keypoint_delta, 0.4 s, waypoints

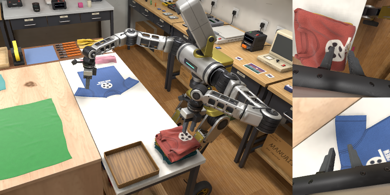R -303 833 1257, -12 99 -6, -11 5 99, 32. L 242 812 884, -8 100 -4, 90 9 43, 34. Base. Camera 1767, 3 58 81, 100 -5 0

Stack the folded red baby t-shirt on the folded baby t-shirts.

R499500499501500502502500502 L491488495520499497490500509 B500500500
